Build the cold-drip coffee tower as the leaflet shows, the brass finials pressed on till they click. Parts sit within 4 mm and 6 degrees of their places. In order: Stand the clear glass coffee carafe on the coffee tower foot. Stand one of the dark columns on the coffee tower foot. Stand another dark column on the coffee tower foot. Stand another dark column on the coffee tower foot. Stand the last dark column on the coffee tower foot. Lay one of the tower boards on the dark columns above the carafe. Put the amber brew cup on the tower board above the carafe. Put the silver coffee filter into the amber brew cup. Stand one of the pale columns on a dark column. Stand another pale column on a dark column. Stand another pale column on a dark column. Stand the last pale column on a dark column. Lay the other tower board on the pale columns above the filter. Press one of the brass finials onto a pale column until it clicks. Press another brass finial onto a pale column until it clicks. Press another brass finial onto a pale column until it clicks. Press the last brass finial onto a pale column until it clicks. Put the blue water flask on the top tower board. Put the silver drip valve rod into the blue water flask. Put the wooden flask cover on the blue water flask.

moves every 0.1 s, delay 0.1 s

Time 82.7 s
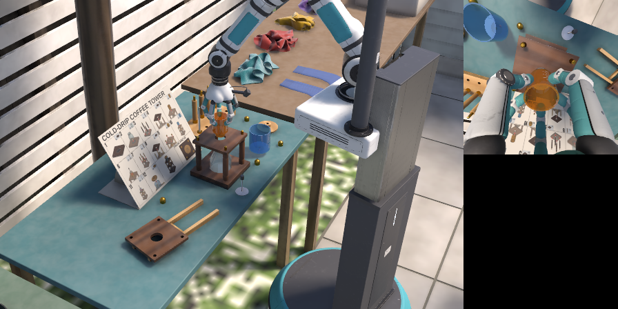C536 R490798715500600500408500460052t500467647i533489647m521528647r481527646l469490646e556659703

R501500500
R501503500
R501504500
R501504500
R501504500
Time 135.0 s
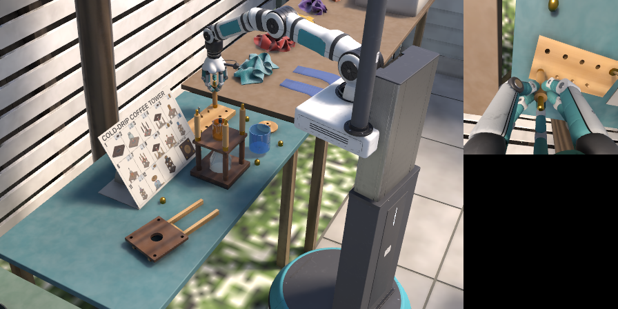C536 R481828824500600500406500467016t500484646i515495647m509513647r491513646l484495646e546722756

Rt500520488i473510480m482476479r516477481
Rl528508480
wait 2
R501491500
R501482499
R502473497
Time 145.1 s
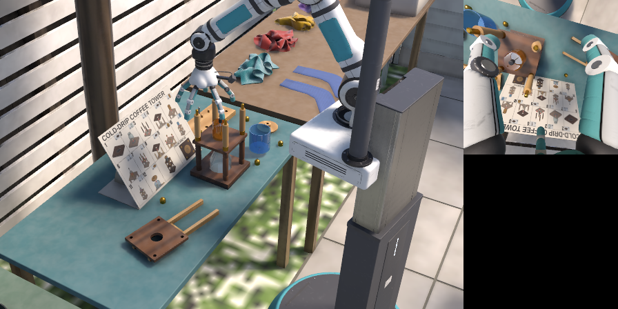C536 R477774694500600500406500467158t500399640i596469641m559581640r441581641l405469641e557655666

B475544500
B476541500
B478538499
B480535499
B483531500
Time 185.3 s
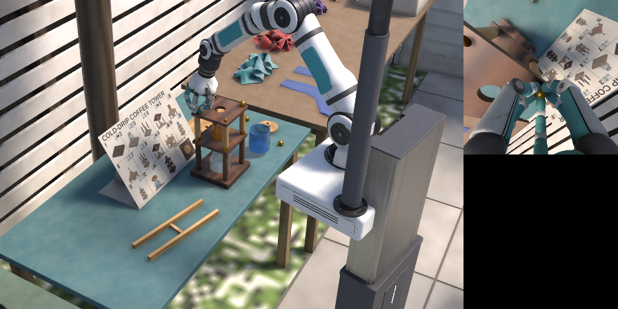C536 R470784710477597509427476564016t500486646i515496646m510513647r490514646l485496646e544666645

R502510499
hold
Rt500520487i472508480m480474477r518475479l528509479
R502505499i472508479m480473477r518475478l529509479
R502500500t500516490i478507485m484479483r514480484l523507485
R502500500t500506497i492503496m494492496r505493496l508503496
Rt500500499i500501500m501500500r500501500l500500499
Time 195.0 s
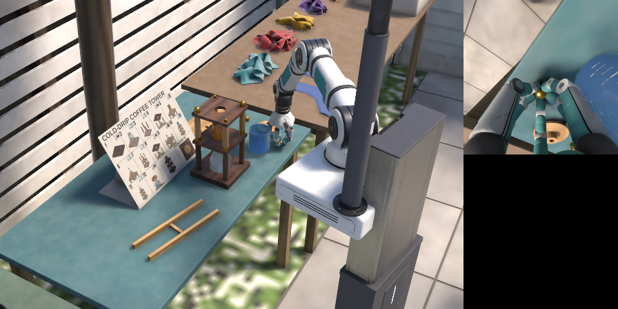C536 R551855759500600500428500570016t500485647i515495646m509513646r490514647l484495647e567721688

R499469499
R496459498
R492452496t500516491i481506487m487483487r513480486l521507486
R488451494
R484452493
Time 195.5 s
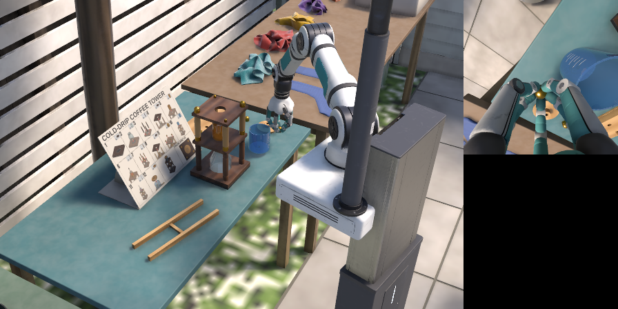C536 R548835758500600500428499570016t500485647i515495646m509513646r490513647l485495647e567706685

R481453492t500517489i478507485m485480484r515478484l524508484
R477454491t500519488i476508483m484478482r516476481l526509482
R475456490t500520487i475508482m483477481r517475480l527509480
R472458488
R471459488t500518489i477507484m485480483r515477482l525508483
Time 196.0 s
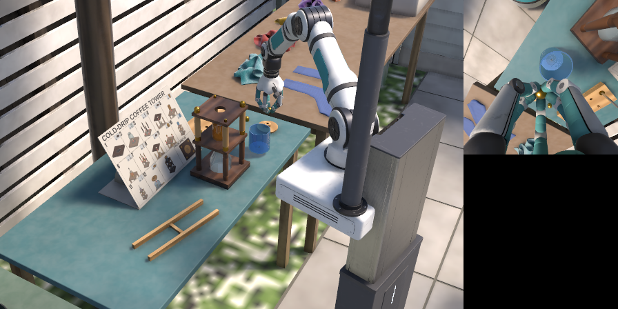C536 R536810754500600501428499570015t500485646i515495646m509513646r490513647l485495646e563689676

R469461487t500514492i482506489m487483488r512481487l520507488
R468463487m487483487l520507487
R466464487
R465465487
R464467486
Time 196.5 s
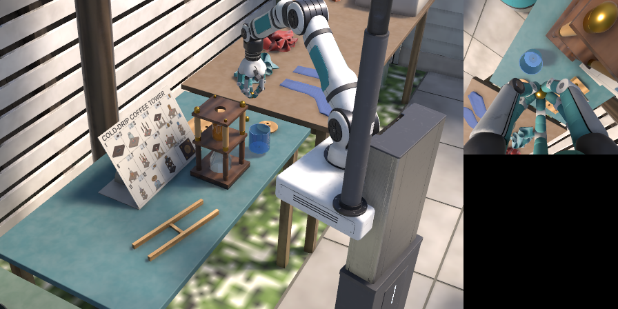C536 R517789747500600500428500570016t500485646i515495646m509513647r490513647l485495647e557678667

R463469485
R461471485
R461473485
R463480485
R467487486
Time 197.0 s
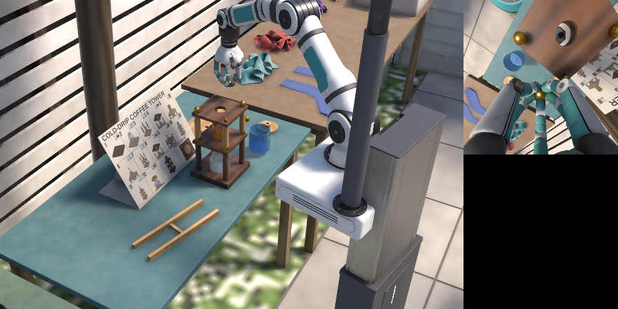C536 R496773740500600500428500570016t500485646i515495646m509513647r490513647l485495647e549675660

R474497490
R482505493
R492509496
R499508499
R502504500
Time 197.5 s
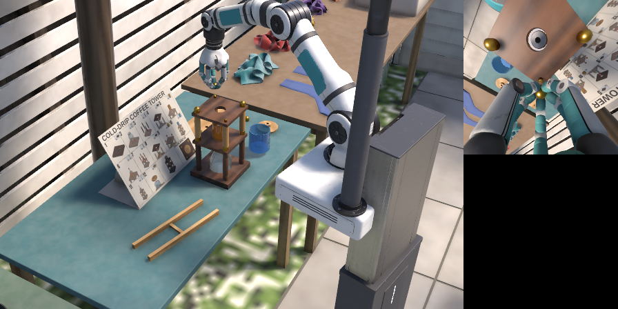C536 R485775736500600500428500570016t500485646i515495646m509513647r490513647l485495647e543678659

hold
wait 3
R502499500
hold
hold
hold
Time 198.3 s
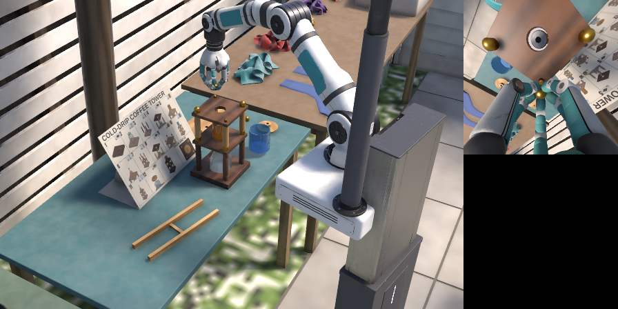C536 R485775736500600500428500570016t500485646i515495646m509513647r490513647l485495647e543679659

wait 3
R501508499
R500517499
R500517499
R501512499
R502509499
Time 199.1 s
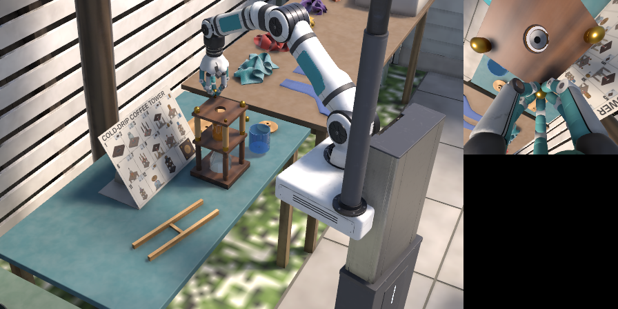C536 R484782736500600500428500570016t500485646i515495646m509513647r490513647l485495647e542681660

R502509499
R501509500
R501511499t499515491i481506488m487482486r514480485l521508486
R501512499t499517490i478506486m485480484r515478483l524509484
Rt500520488i475508482m484478482r517476481l527508482
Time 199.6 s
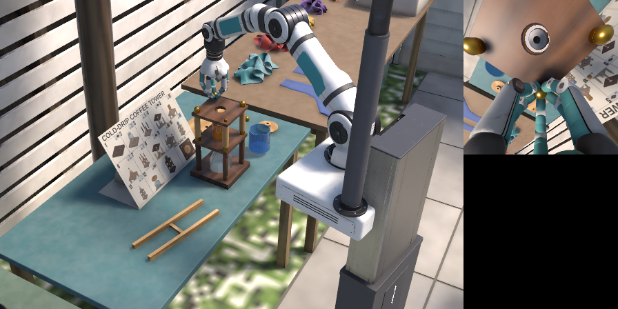C536 R484784736499600501428499570016t500485646i515495646m509513646r491513647l485495646e542682661

Rt500521487i473509480m483476480r518475479l528509480
Rl528509479
R502509499
R502505499
R502501499t500516491i479507486m487481486r514480485l522507486
R502500499t500506497i492502496m495493496r505493496l508503496
Rt500499500i500500499m499500500r500501500l500500499
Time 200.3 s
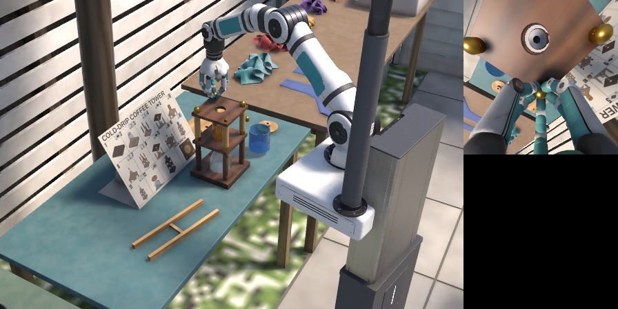C536 R484784736500600500428500570016t500485647i515495646m509513646r491513647l485495646e542682661

Ri500500499m500501500l500500499
Rt500500499i500500499r500500499l500500499
Rt500500499i500500499m500500499r500500499l500500499
Rt500498500i502500500m502502499r499502500l498499500
Rt500494500i506498500m504505499r496505500l494498500
Rt500493500i507498501m504505500r496505500
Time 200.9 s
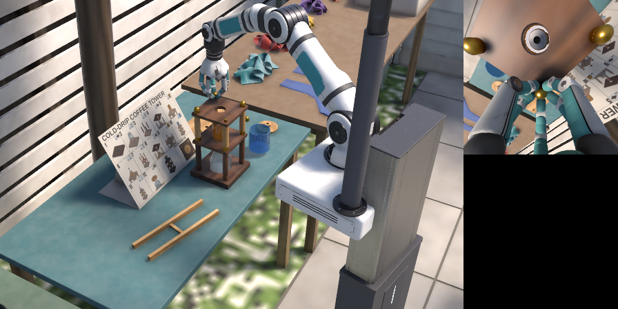C536 R485785736500600500428500570022t500481647i518494646m511516646r489516647l482494646e542682661

Rt500496500i504499501m502503501r497503500l497499501
Rt500499500r499500500
hold
hold
R501493499
R501487499
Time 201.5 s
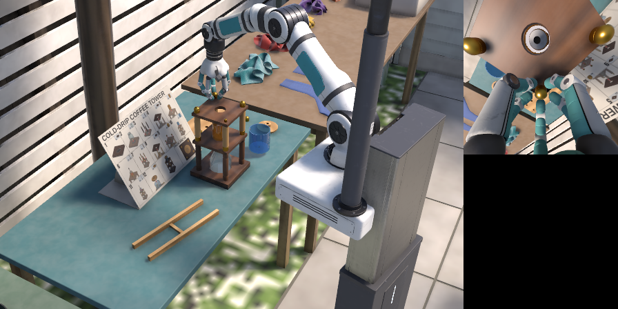C536 R485784736500600500428500570031t500476646i523493647m514519647r486519647l478493647e542682661

R501480500
R502476500
R502476499
R501481499t500498500i501499500m501501500r499502500l498500500
R500486500t500495500i505498500m503504500r497505500l495498500
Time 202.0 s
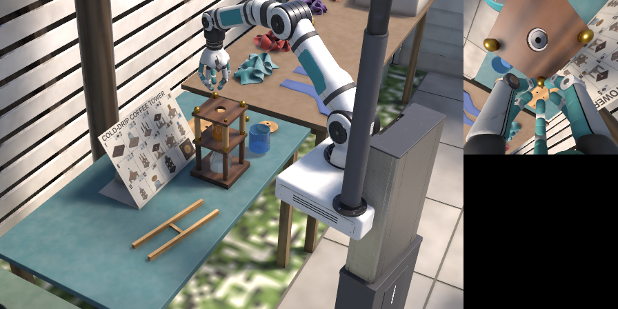C536 R485774736500600500428500570031t500476646i523493647m514519647r486519647l478493647e544678659

R501492500t500494500i506498500m504505500r496505500l494498500
R501496500
hold
hold
R502500499
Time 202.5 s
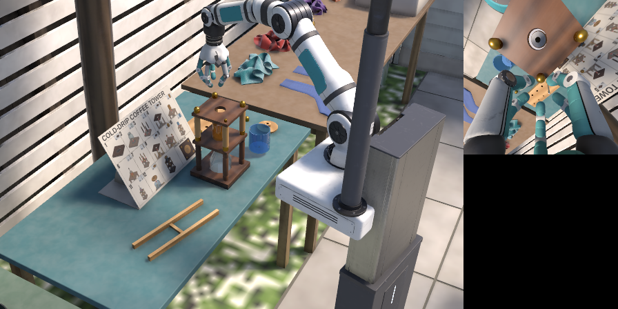C536 R484771736500600500428500570044t500470646i529491647m518524647r482524647l472491647e544677658

hold
hold
B505497500
B513493500
B523488501
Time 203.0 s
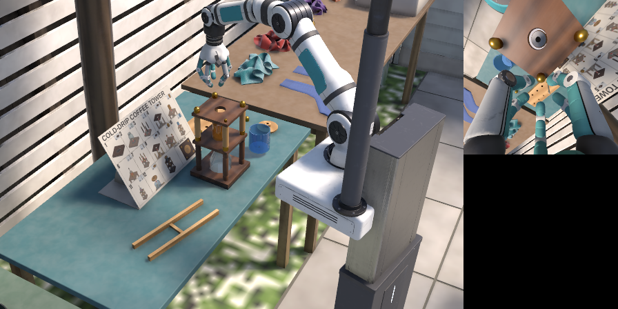C536 R484770737500600500428499570044t500470646i529491647m518525647r482524647l472491647e544677659

B531483501
B537480501
B541478500
B542477501
B542478501
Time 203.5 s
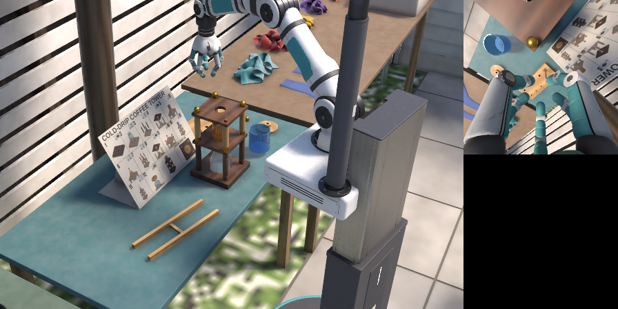C536 R476771758500600500428500569044t500470646i529491647m518525647r482524647l472491647e536677678

B539479501
B534481501
B528485500
B520490500
B511494500
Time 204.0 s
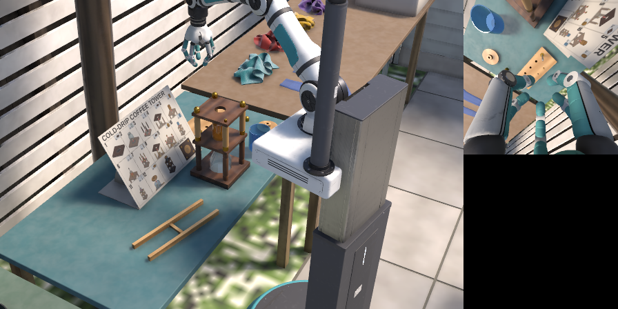C536 R468771778500600500428500569044t500470646i529491647m518525647r482524647l472491647e528677698

hold
hold
hold
hold
hold
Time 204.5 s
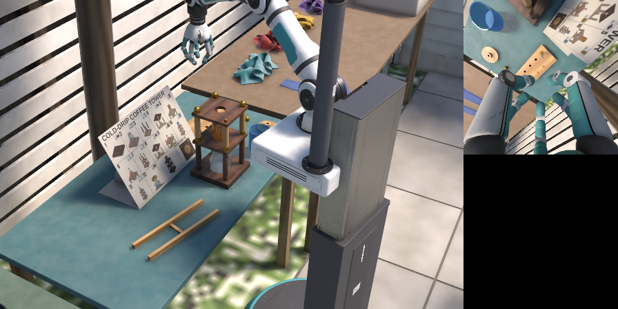C536 R468770779500600500428500569044t500470646i529491647m518525647r482524647l472491647e527677701

hold
hold
hold
R504495501
R509494504
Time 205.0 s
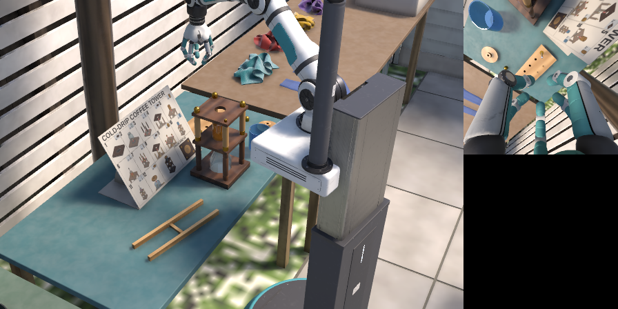C536 R467771779500600500428500569044t500470646i529491647m518525647r482524647l472491647e527677702

R517503508
R524516512
R529528516
R532536517
R532539517
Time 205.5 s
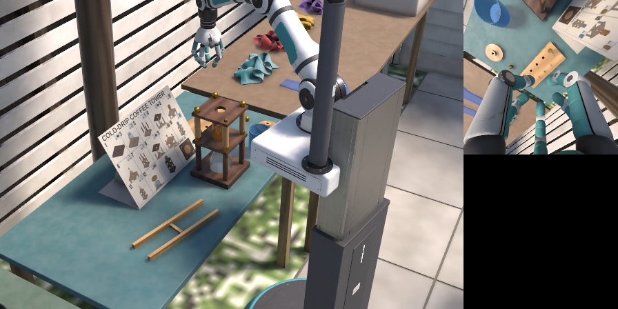C536 R479779785500600500428500569044t500470646i529491647m518525647r482524647l472491647e530678705

R531539516
R530540515
R529541514
R528542514
R527542514
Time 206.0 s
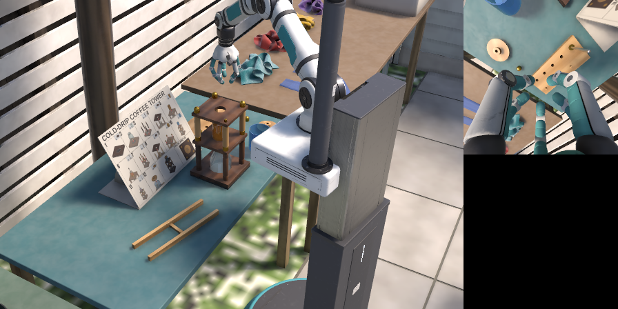C536 R495802794500600500428500569044t500470646i529491647m518525647r482524647l472491647e535687714

R527542514
R527543514
R525544513
R524544512
R522543510
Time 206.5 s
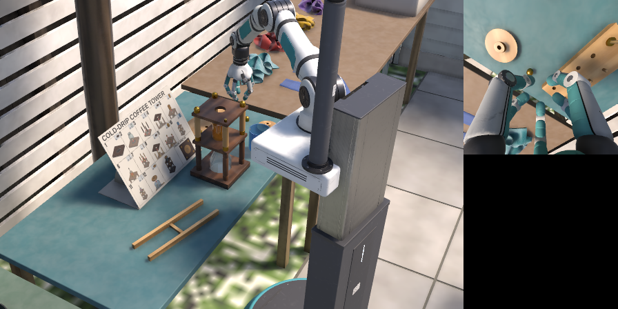C536 R510827802500600499428500569044t500470646i529491647m518525647r482524647l472491647e539703724

R518540509
R512535506
R507528503
R503519500
R501510499
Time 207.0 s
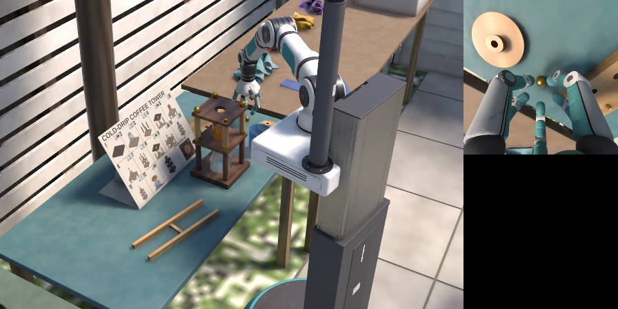C536 R517847806500600500428500569044t500470646i529491647m518525647r482524647l472491647e542720730

R501504499
hold
hold
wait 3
R499498498
hold
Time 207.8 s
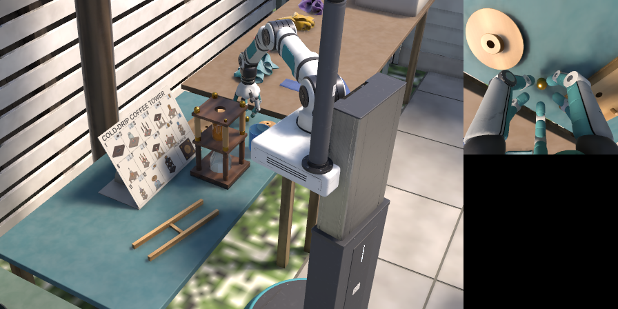C536 R517849806500600500428500569044t500470646i529491647m518525647r482524647l472491647e542723730

hold
hold
R499507499
R499513498
R499514498
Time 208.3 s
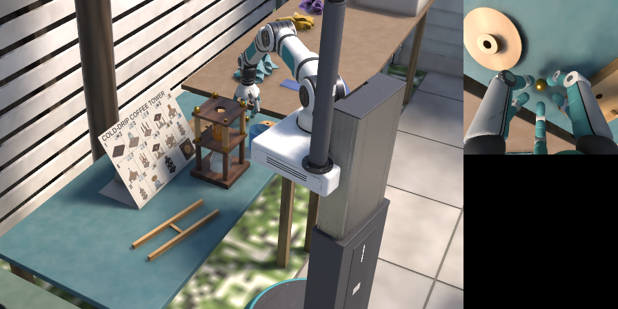C536 R516851806500600500428500569044t500470646i529491647m518525647r482524647l472491647e542724730

R500509499
R500505499
hold
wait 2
R502499499
Rt500501500i498501500m499498500r501499500l503501500
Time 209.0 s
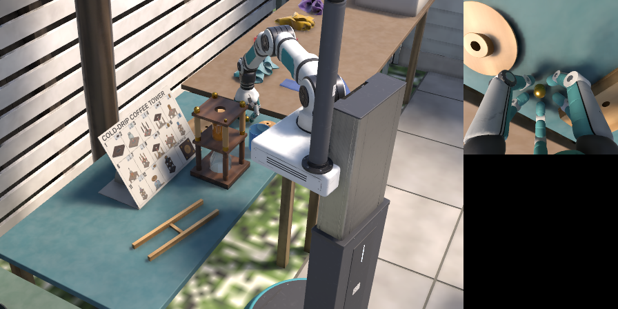C536 R516855806500600500428500569044t500470646i529491647m518525647r482524647l472491647e542728730

R502498500t500505500i495502500m496495500r503496500l506502500
Rt500508500i492503500m495493500r505493500l509503500
Rt500510500i490503500m494491500r507491500l510503500
Rt500511500i489503500m493491500r507491500l511504499
Rt500510500i494502499m496495499l507502499
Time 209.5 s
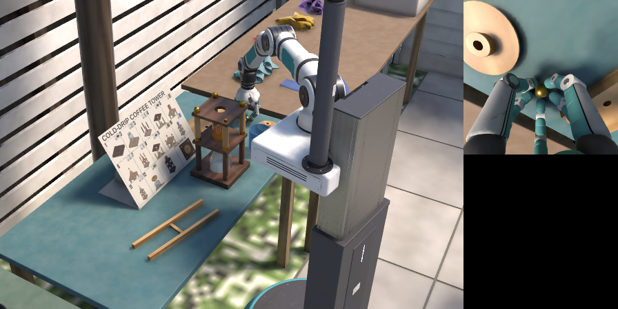C536 R517855806500600500428500569029t500478647i522493647m513518647r486518647l480493647e542728730

Rt500505500i494502499m496495499r504495499l506502499
Rt500504497i492502496m495493496r504494496l507502496
Rt500512492i481505489m488483488r511485489l518506489
Rt500519487i473508481m483476480r516478481l526508481
R500499499
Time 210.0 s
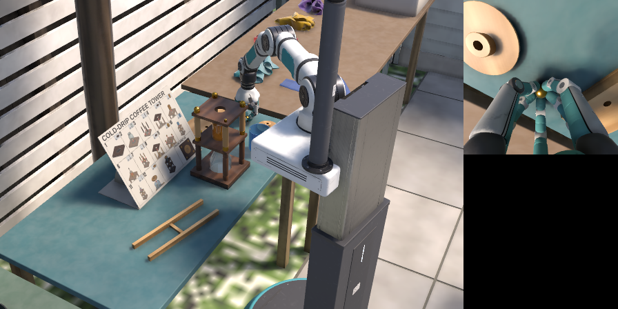C536 R517855806500600500428500569016t500484646i516495647m510514647r491513647l485495647e542728730

Rt500520488i472509480m483476480r517477481l527509480
Rt500521487i471509479m482474478r518476479l529509479
Rt500521486i470509478m481474477r518476478l529510478
hold
R501497499m482474477
R501491499l529509478
R500481498
R499468496
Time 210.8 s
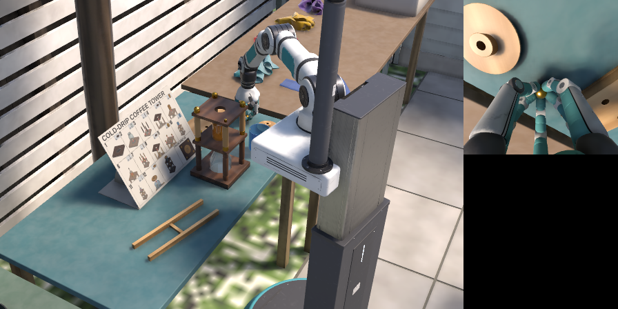C536 R517852806500600500428500569015t500485646i516495646m509513647r491512646l486495646e542727730

R499458493
R498452486
R497452479
R495453474
R495456470
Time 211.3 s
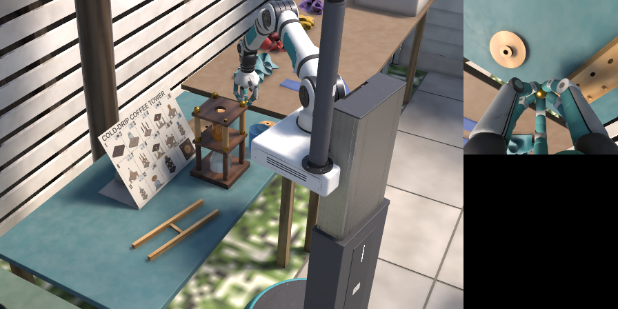C536 R515829799499600501428499569015t500485646i516495646m509513647r491512646l486495646e542704726

R495458467
R494460465
R493462463
R493464462
R493465460
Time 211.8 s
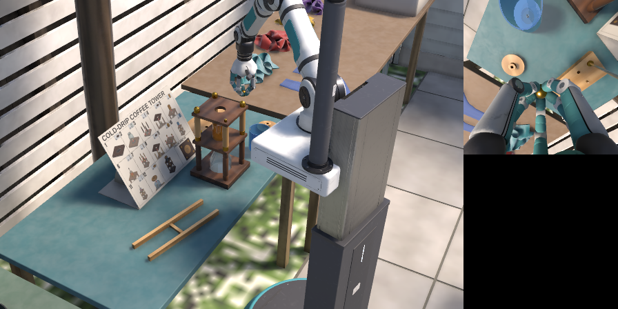C536 R512807781500600501428499569015t500485646i516495646m509513647r491512646l486495646e542679712

R493466459
R493468458
R493469458
R492470457
R492472456
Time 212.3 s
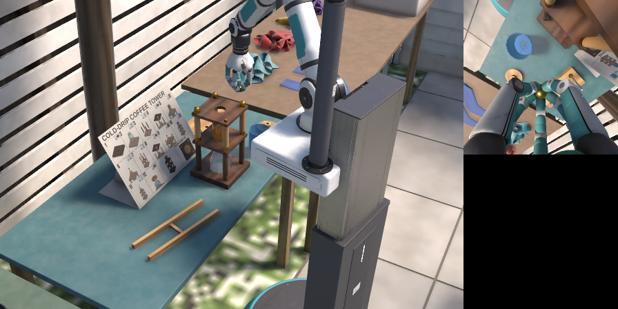C536 R507789758500600501428499569015t500485646i516495646m509513647r491512646l486495646e544660693

R492473455
R493474455
R493476454
R492477453
R492479453
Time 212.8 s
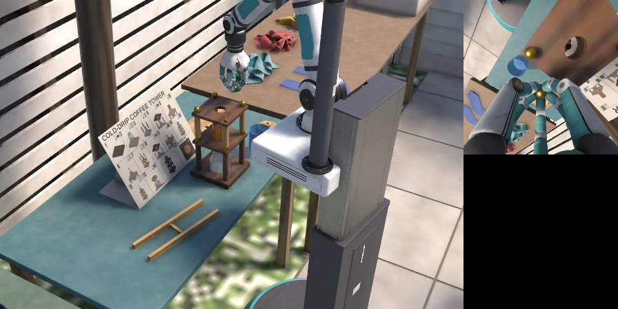C536 R502775733500600501428499569015t500485646i516495646m509513647r491512646l486495646e550649672

R492481452
R491484451
R492487451
R492495453
R493503457
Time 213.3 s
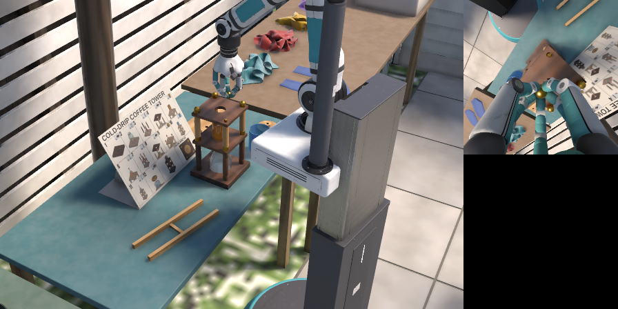C536 R497767706500600501428499569015t500485646i516495646m509513647r491512646l486495646e560644654

R495512470
R497518483
R499517493
R500511499
R501505500m482473476r518475478l530510477
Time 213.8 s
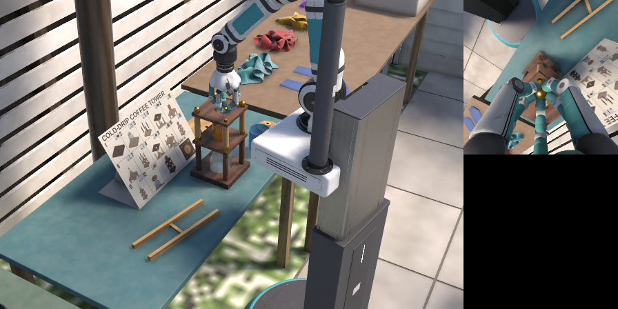C536 R495774694500600500428500569015t500485646i516495646m509513647r491512646l486495646e559644653

hold
hold
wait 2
R502499501
R502499502
R502500502
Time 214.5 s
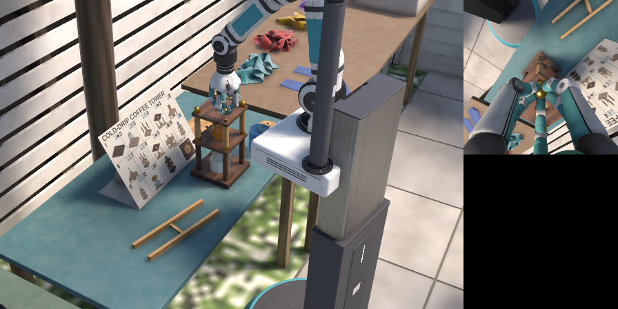C536 R495775694500600500428500569015t500485646i516495646m510513647r491512646l486495646e558644653

hold
hold
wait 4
R502508501
R502516502
R502515502
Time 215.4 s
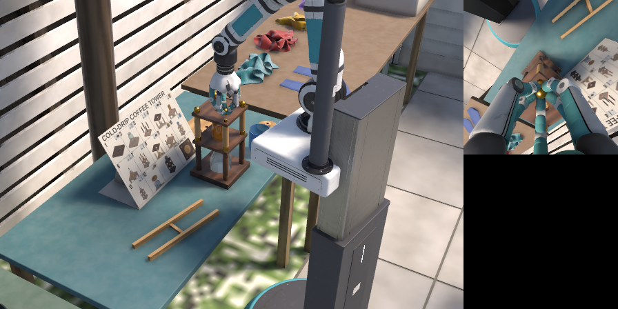C536 R495777694500600500428500569015t500485646i516495646m510513647r491512646l486495646e557644654

R501511501
R501509500
R502509500
R502510500
R502510500
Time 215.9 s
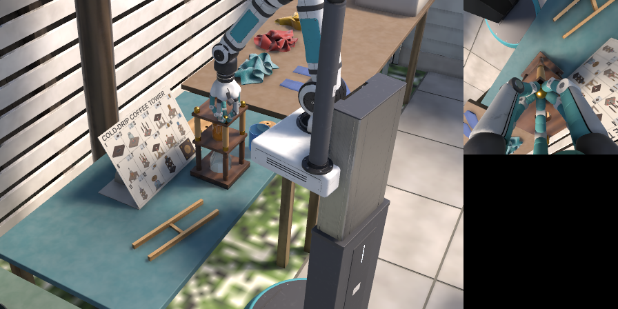C536 R495784695500600500428500569015t500485646i516495646m510513646r491512646l486495646e552645658

R502510500t500522486i469510477m481474477
hold
hold
R501504500
R501500500t500517490i476508484m485479484r514480484l524508484
Rt500506497i491503495m494492495r505493495l509503495
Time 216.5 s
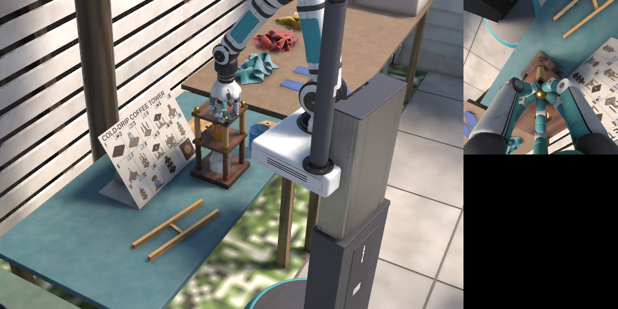C536 R495784695499600500428499569015t500485646i515495646m509513646r491512646l486496646e552645658

R502500500t500500499i499500500m500500499r501500500l501500500
Rt500499500i501500500m500500499r500501500l500500499
Rm500500499l500500499
Rt500500499i500500499r500500499l500500499
Rt500498499i502499499m501502499r499502499l498499499
Rt500494500i505498500m503504500r496505500l494498500
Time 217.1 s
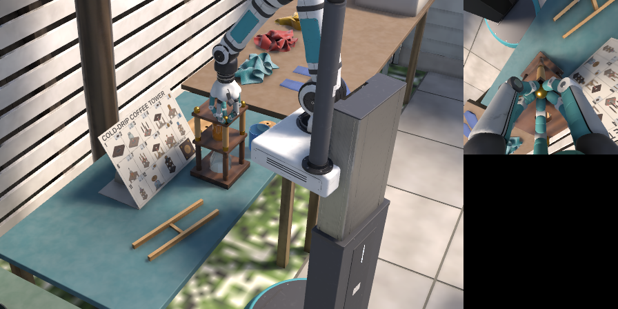C536 R495784695500600500428500569020t500482646i518495647m511515647r490514647l484495646e552645657

R501500500t500493500i505498500m504505500r496505500l492497500
Rt500496501m502503501l495498501
Ri501499500m501501500r499501500
hold
Rt500501500l501500500
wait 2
